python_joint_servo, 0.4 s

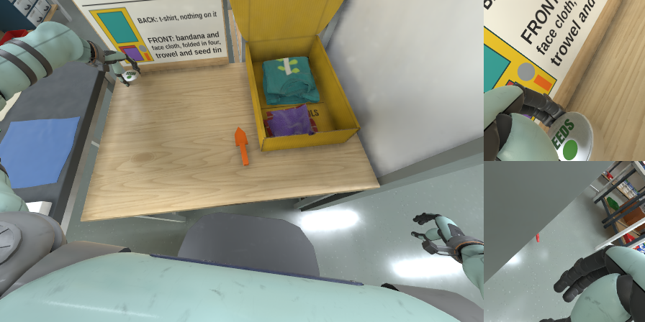R joints -41 36 27 128 50 -60 44, 231 -502 723, -1 0 -100, 88 -47 -1, 30, tips 13 18 105, 18 61 106, 3 61 106. L joints 66 77 -64 65 115 -48 -1, 632 477 841, 0 0 -100, -98 20 0, 52, tips 12 -7 105, 18 -71 105, 4 -71 105. Torso joints 179. Base. Head 7 55. Camera 165 9 1271, 38 7 -92, 11 -99 -2
right.servo_j([-0.714, 0.636, 0.479, 2.232, 0.865, -1.041, 0.765])
right.gripper.move(0.030)
right.move_thumb(0.013, 0.018, 0.105)
right.move_index(0.018, 0.061, 0.106)
right.move_middle(0.003, 0.061, 0.106)
left.servo_j([1.159, 1.343, -1.111, 1.127, 2.007, -0.833, -0.024])
left.gripper.move(0.052)
left.move_thumb(0.012, -0.007, 0.105)
left.move_index(0.018, -0.071, 0.105)
left.move_middle(0.004, -0.071, 0.105)
torso.move(0.179)
base.move(0.000, 0.000, 0.000)
head.move(0.116, 0.967)

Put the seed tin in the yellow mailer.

right.servo_j([-0.717, 0.638, 0.482, 2.233, 0.869, -1.039, 0.764])
right.move_thumb(0.013, 0.018, 0.104)
left.servo_j([1.242, 1.429, -1.203, 1.392, 1.879, -0.808, 0.204])
left.gripper.move(0.037)
left.move_thumb(0.014, -0.020, 0.105)
left.move_index(0.018, -0.064, 0.105)
left.move_middle(0.004, -0.065, 0.104)
